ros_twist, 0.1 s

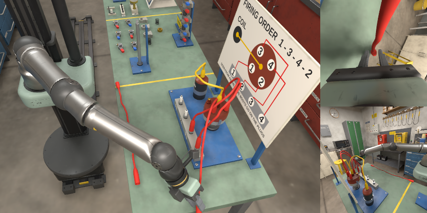R 722 522 27, 40 42 -81, 66 48 58, 28. Base. Camera 978 342 832, -64 14 -76, 21 98 1

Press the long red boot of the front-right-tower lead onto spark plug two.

twist: {linear: {x: 0.000, y: 0.000, z: 0.000}, angular: {x: 0.00, y: 0.00, z: 0.00}}
gripper: {position: 0.028}
cmd_vel: {linear: {x: 0.000, y: 0.000}, angular: {z: 0.00}}
